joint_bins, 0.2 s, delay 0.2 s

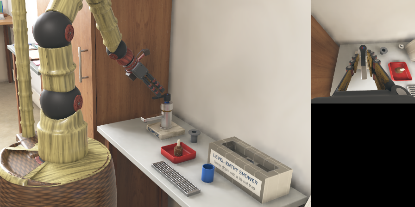R joints -39 -7 43 107 -91 26 -59, 556 270 217, 70 0 -71, 0 -100 0, 28. Torso joints 231. Base. Camera -379 -1190 810, 50 79 -36, 85 -53 3

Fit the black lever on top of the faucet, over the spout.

116 118 119 142 144 138 122 131 128 128 128 128
